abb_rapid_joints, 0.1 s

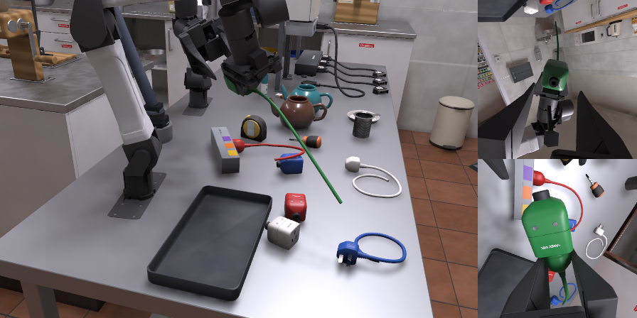R joints 9 -16 100 78 74 61, 280 -181 224, 26 32 -91, 71 58 41, 33. L joints 82 -10 125 -15 122 -18, 217 -104 240, 63 -76 -14, 74 54 39, 62. Camera 370 -1062 488, -10 89 -45, 99 13 3
T_ROB_R: MoveAbsJ [8.7,-16.4,99.8,77.7,73.9,61.0], vmax, fine, tool0;
T_ROB_R: g_MoveTo 33.0;
T_ROB_L: MoveAbsJ [82.3,-10.5,125.4,-15.3,121.7,-18.4], vmax, fine, tool0;
T_ROB_L: g_MoveTo 62.5;

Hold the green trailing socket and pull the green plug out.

T_ROB_R: MoveAbsJ [8.7,-16.4,99.8,77.7,73.9,61.1], vmax, fine, tool0;
T_ROB_R: g_MoveTo 23.0;
T_ROB_L: MoveAbsJ [81.5,-9.1,124.5,-15.9,121.2,-18.4], vmax, fine, tool0;
T_ROB_L: g_MoveTo 62.1;
